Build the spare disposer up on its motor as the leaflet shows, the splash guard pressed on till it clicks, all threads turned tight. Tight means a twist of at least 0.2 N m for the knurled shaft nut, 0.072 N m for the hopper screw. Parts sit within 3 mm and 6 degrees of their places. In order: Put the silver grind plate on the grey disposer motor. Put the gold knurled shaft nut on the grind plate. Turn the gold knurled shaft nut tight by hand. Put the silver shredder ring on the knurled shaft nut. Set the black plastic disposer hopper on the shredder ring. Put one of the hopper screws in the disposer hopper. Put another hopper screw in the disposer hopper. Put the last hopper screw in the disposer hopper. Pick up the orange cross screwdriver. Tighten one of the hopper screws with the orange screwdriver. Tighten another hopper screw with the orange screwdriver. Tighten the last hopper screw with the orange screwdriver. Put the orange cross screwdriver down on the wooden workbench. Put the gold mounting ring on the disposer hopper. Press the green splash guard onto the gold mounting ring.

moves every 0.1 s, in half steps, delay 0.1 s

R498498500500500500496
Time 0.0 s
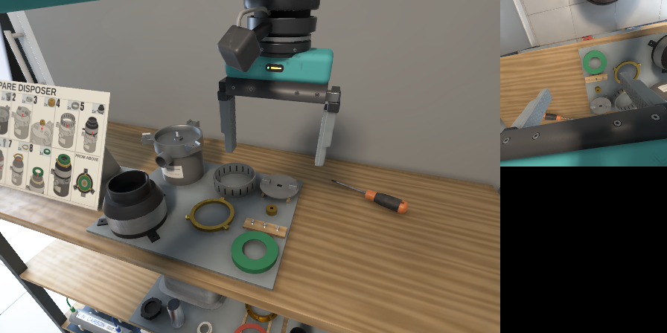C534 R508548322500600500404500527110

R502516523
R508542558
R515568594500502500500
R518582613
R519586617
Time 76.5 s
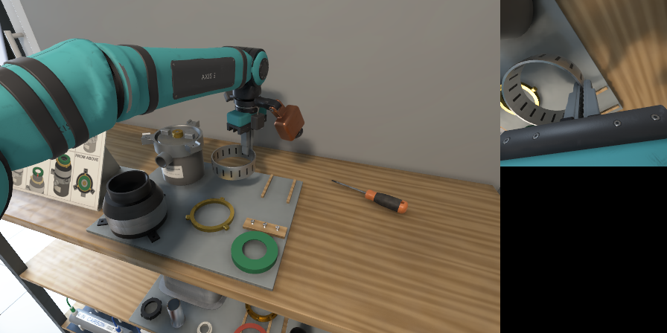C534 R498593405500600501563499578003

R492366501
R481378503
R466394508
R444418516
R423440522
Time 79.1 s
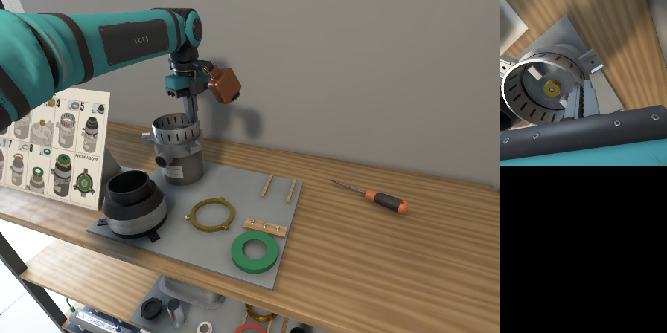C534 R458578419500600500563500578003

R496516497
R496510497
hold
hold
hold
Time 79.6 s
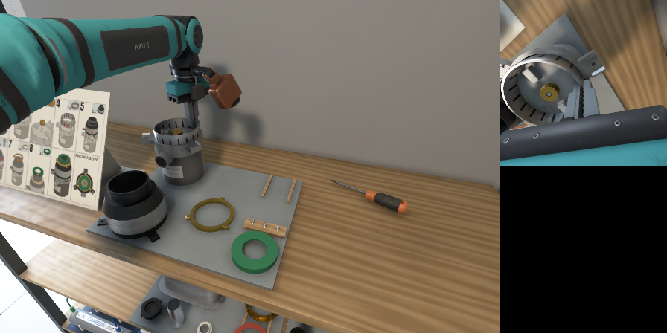C534 R458581418500600500563500578003

R498500498500500500513
hold
hold
hold
R498494498
R498478498
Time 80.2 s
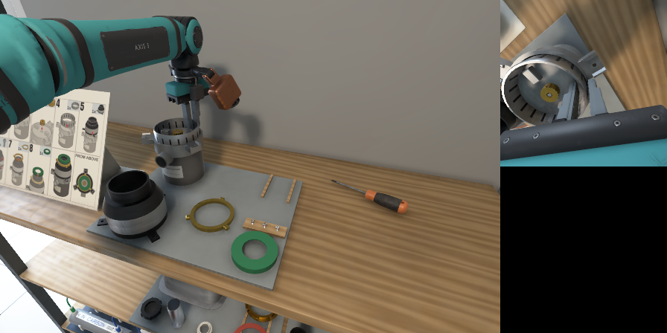C534 R458582418500600500563500578016

R498458498
R500442498
R500440498
R500456498
hold
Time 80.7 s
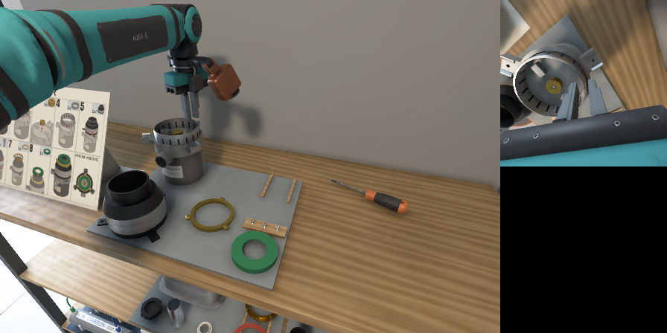C534 R458574418500600500563500578016

hold
hold
R498496498
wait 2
R483498460500502500540
R465498422500506500540
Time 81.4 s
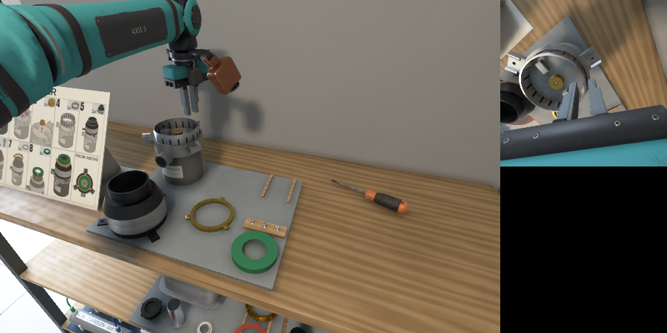C534 R458572418500600500563500578016

R452496387500508500540
R446494376500510500540
R447498378500510500540
R447498378500510500527
R448498376500510500500
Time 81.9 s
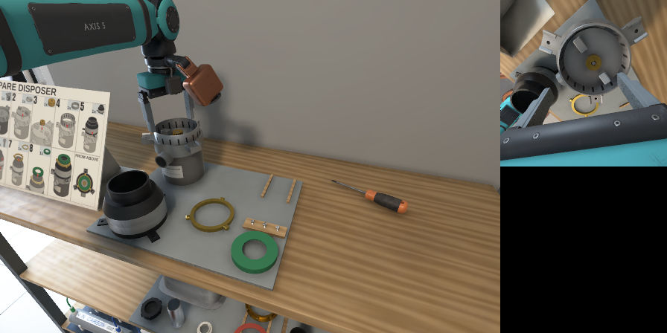C534 R448572397500600500567500574110

R448500376500510500500
R447510378498510500500
R449520381498510500500
R448528383498508500500
R451532389500508500500
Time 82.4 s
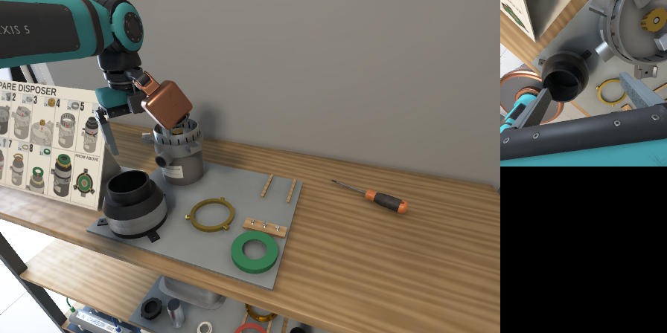C534 R438574372500600500573500569110

R466524419500506500500
R482512454
hold
hold
hold
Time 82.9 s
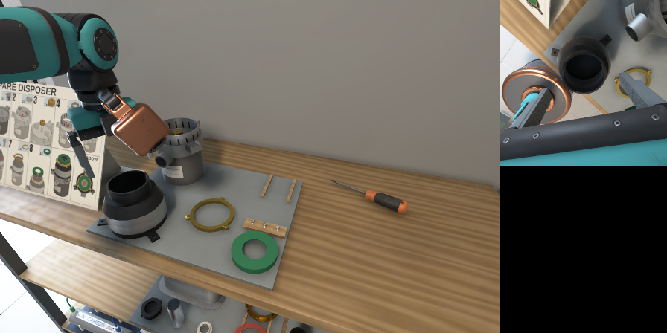C534 R432578360500600500575500566110

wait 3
R500498498
hold
hold
R500524498
R500548498
R502566498
R500564498
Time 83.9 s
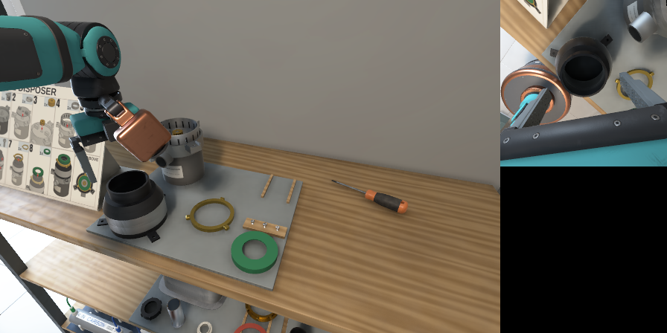C534 R432582360500600500575500566110

R500554498
R498544498
R500528498
R500514498
hold
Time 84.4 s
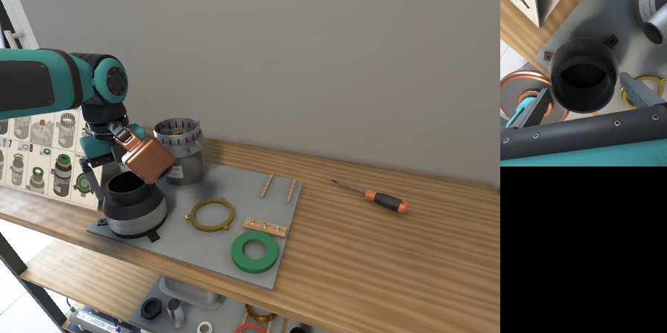C534 R433593360500600500575500566110

hold
hold
R498498498500500500460
R498498498500500500460
R498498498500500500460
R500498498500500500460
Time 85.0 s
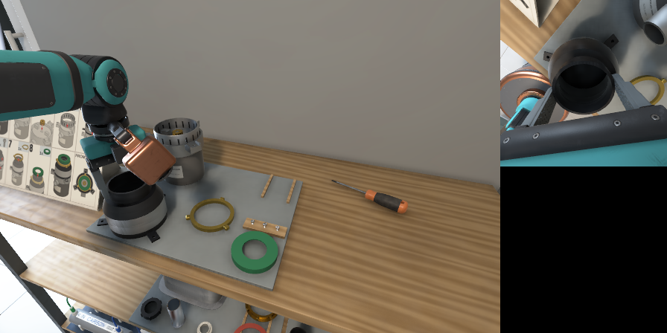C534 R433593360500600500575500566087

R500498498500500500490
R500498498500500500490
R500482498500500500490
R500456498
R500424498
R498400498
R498382498
R498368498
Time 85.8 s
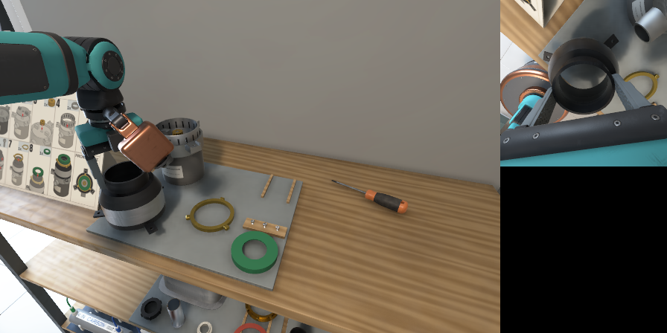C534 R433584360500600500575500566087

R500360500
R502360502
R506372513
R511388530
R518414554
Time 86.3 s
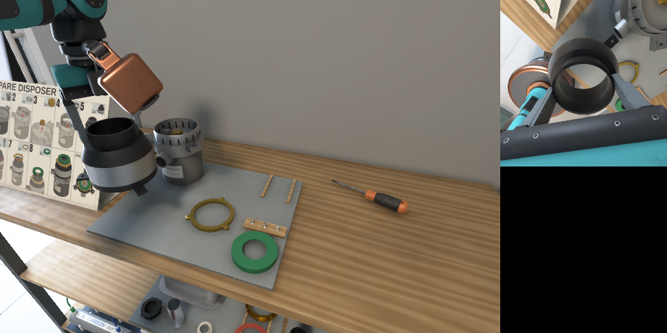C534 R433557361500600500575500566087

R528444580
R536470602
R543490618
R546502626
R547512629
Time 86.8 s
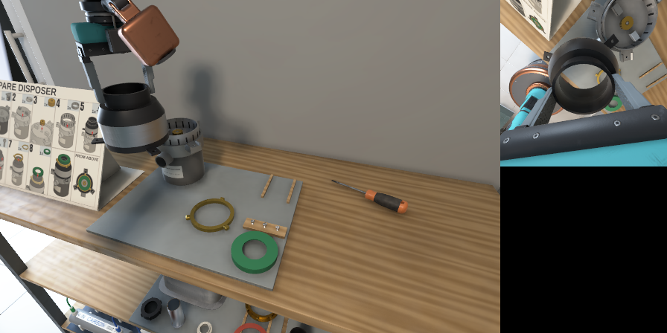C534 R439546377500600499575500566087

R545518628
R545522628
R537520607
R524512568
hold
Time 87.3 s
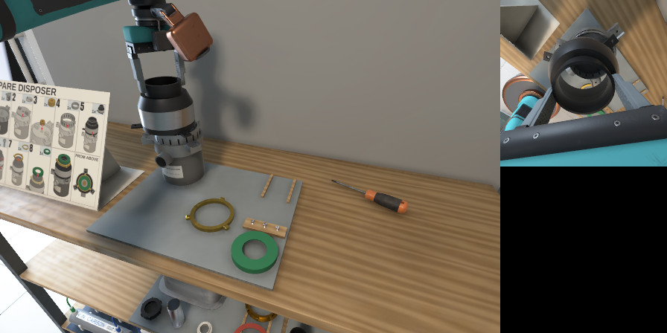C534 R448550403500600499575500567087

hold
hold
hold
hold
hold
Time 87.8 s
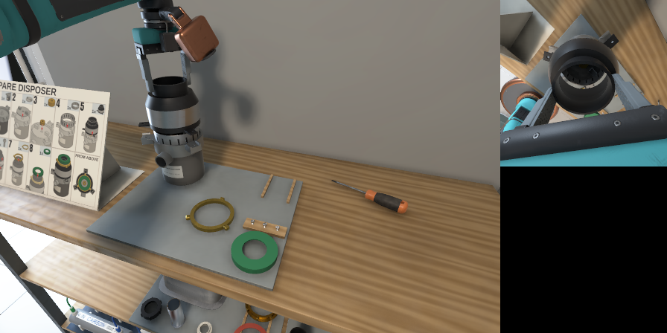C534 R450550407500600500575500566087

R498506498
R498516498
R498522498
R499522496
R501520496
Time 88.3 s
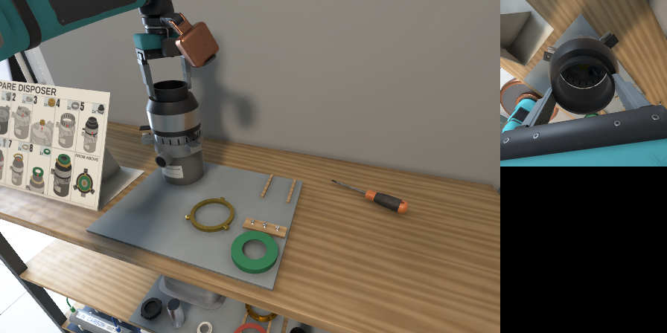C534 R449554407500600500575500566087

R500520498
R500522498
R500520498
hold
R498504498
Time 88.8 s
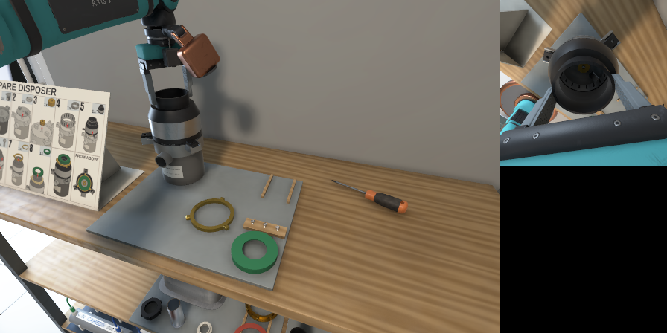C534 R450559407500600500575500566087

hold
R498498498
hold
hold
R500498498500500500516
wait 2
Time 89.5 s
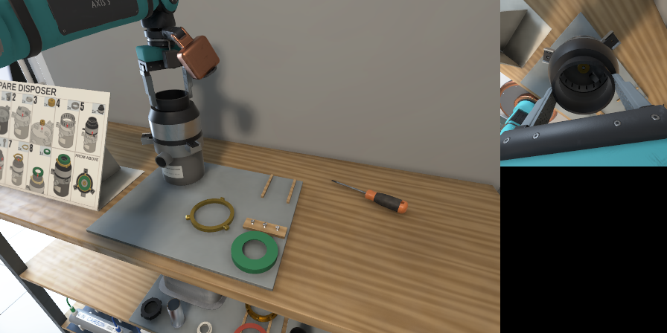C534 R449559407500600500575500566093

hold
R498488498
R498470498
R498450498
R500440498
R500448498
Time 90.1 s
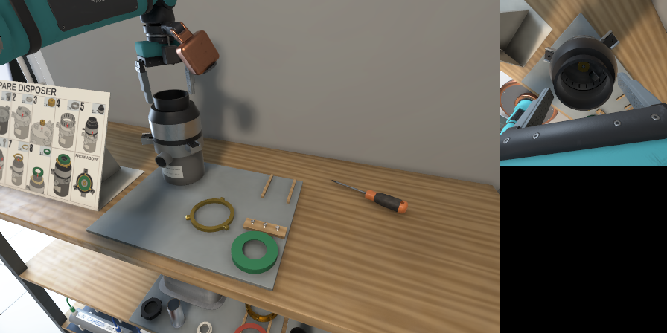C534 R449556407500600500575500566103

R500466498
hold
hold
hold
hold
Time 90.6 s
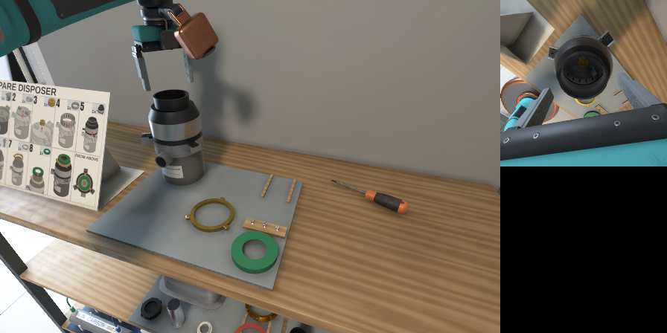C534 R450549407500600500575500566103

R530498467502500500460
R561498434502500500460
R590496407502500500460
R598496398500500500460
R597502402500500500460
R593508403498500500477
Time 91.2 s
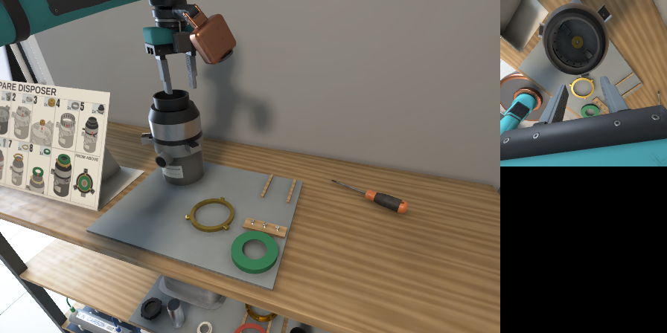C534 R461549395500600501575500566042

R585528412
R578550419
R568578431
R561594436
R556604439
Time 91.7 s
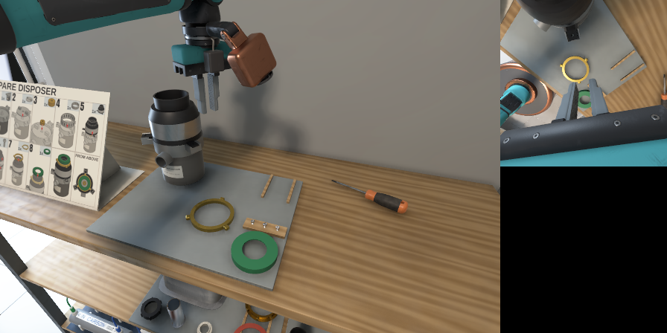C534 R479556378499600500575500566019

R556608441
R554610441
R553610443
R553610443
R553608443
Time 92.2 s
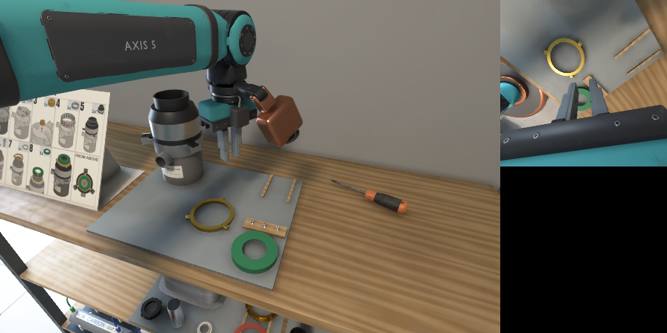C534 R490579366499600500575501566019

R555610443
R551604444
R536576460
R518540477
hold
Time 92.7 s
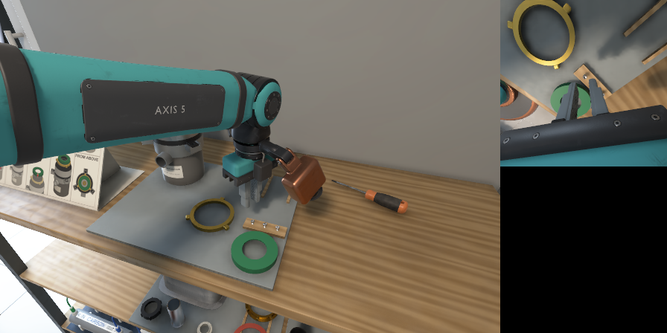C534 R501601355499600500575501566019

hold
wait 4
R496496499
hold
hold
R498522500
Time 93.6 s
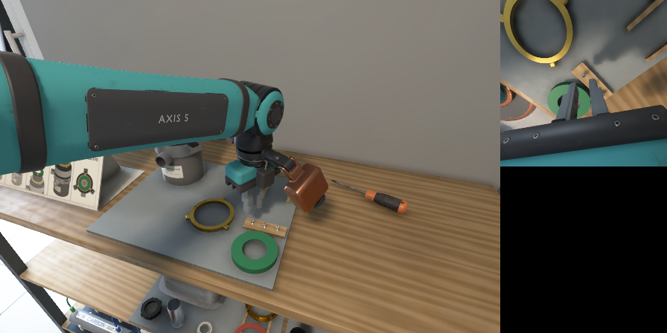C534 R502603354500600500575500566019

R498546500502500500500
R498562500
R496554499
R496532497
R496516497
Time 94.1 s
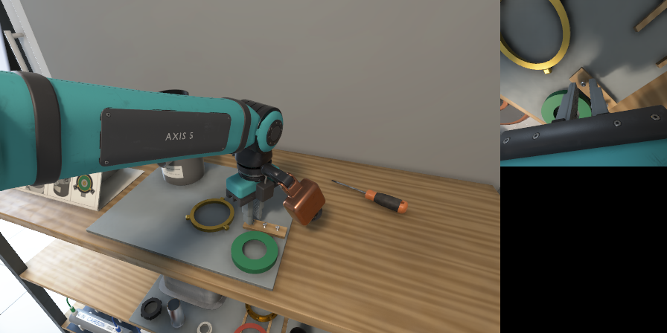C534 R502612354499600500575500566019

hold
hold
hold
R498496500500500500481
hold
hold
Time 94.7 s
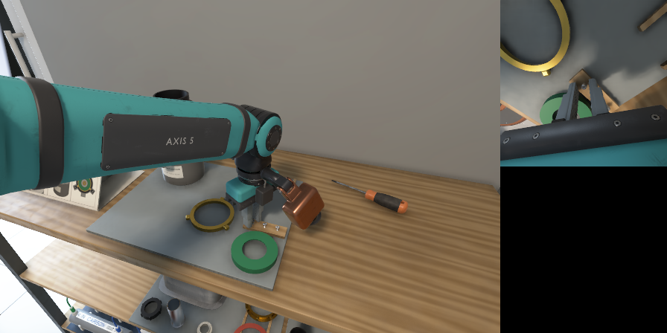C534 R501613354500600501575500566011

hold
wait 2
R498476498
R496452499
R491432506
R478422518
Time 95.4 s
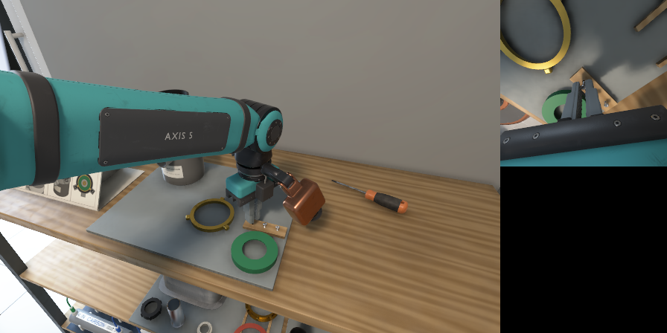C534 R501609354500600501575500566008

R457420537
R437414555
R424410569
R417410574500500500500
R417410574
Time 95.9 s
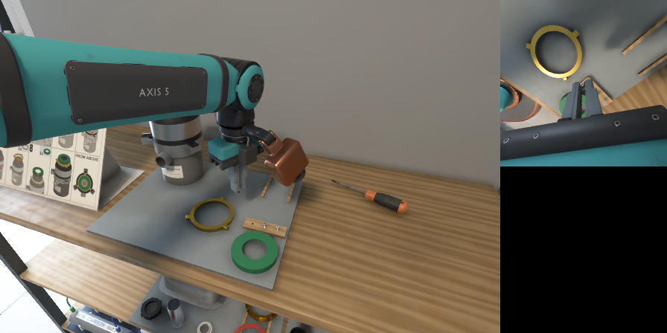C534 R492593364500600500575500566008

R415410574
R417408574
R417410574
R417410574
R422416571
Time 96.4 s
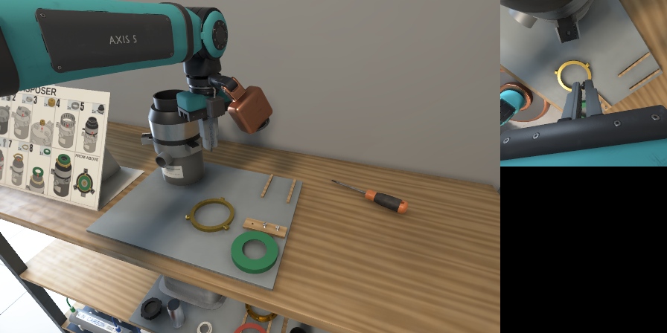C534 R475574379500600500575500566008

R442438550
R469466527
hold
hold
hold
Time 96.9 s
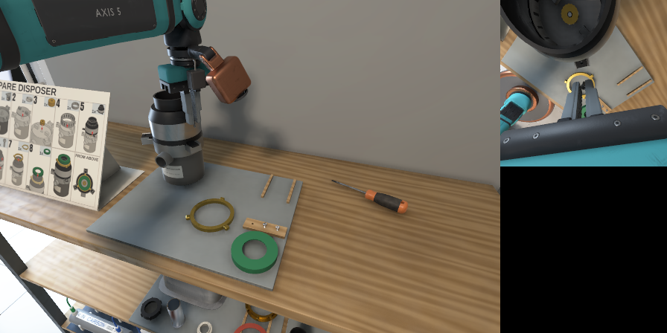C534 R466565388500600500575500566008

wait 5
R493514507
R485528514
R480542519
R480546519
R486546510
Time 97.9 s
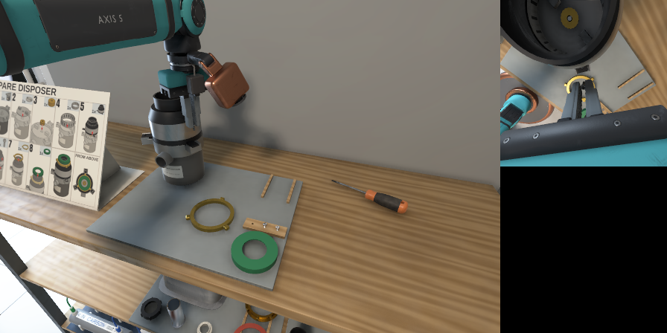C534 R465569390500600500575500566008

R493544505
R498538500
R498530498
hold
R498506498
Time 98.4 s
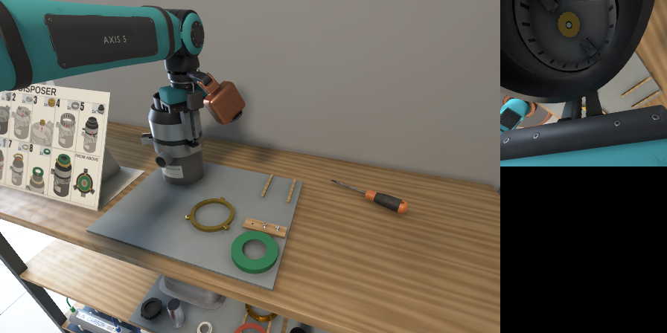C534 R463578391500600500575500566008

hold
hold
R500502500
R500506500
R500508500
hold
